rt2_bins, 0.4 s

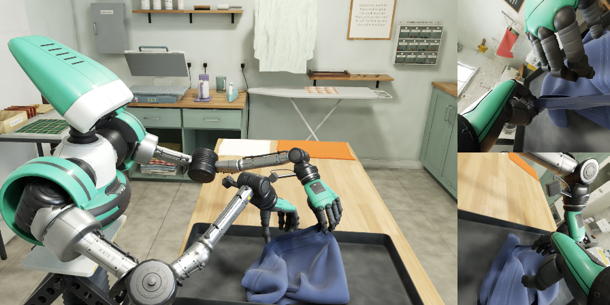R 541 15 282, 8 -2 -100, 58 81 3, 60, tips 15 9 124, 21 84 125, 4 84 125, -13 84 122, -28 87 109. L 686 67 271, 30 -8 -95, -30 94 -17, 0, tips 17 -45 122, 21 -58 127, 4 -53 126, -13 -47 122, -28 -49 109. Base. Camera 484 -904 879, -8 93 -37, 100 8 0

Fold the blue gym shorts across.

0 104 100 132 137 129 84 97 128 128 128 128 128 128 128 128 128 128 128 128 128 128 128 128 128 128 128 128 128 255 128 128 128 128 128 128 128 128 128 128 128 128 128 128 128 128 128 128
